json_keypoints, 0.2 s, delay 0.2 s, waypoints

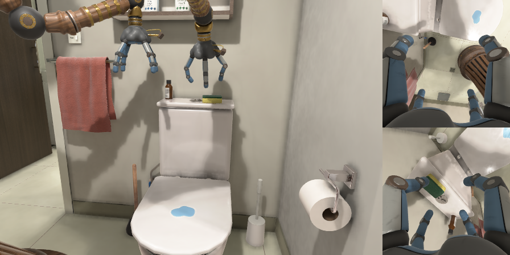R 917 -139 520, 29 14 -95, -61 79 -7, 118, tips 0 -69 179, 69 0 179, 0 69 179, -69 0 179. L 673 65 562, 0 0 -100, 0 -100 0, 195, tips 0 110 179, 110 0 179, 0 -110 179, -110 0 179. Camera -31 -866 592, 73 63 -25, 65 -76 1
{"right": {"points": [882.0, -156.3, 633.7, 958.4, -193.9, 524.6, 874.7, -84.6, 515.6], "thumb": [0.0, -68.8, 179.0], "index": [68.8, 0.0, 179.1], "middle": [0.0, 68.8, 179.1], "ring": [-68.8, 0.0, 179.1]}, "left": {"points": [673.1, 65.2, 682.4, 673.0, -42.3, 562.3, 672.7, 173.1, 562.6], "thumb": [0.0, 109.8, 178.8], "index": [109.8, 0.0, 178.8], "middle": [0.0, -109.8, 178.8], "ring": [-109.8, 0.1, 178.8]}}

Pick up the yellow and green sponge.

{"right": {"points": [882.3, -155.7, 634.2, 958.2, -193.6, 524.7, 875.2, -83.5, 516.3], "thumb": [0.0, -68.3, 179.3], "index": [68.3, 0.0, 179.2], "middle": [0.0, 68.3, 179.2], "ring": [-68.3, 0.0, 179.2]}, "left": {"points": [673.5, 65.6, 657.9, 673.4, -42.0, 537.9, 673.2, 173.4, 538.0]}}
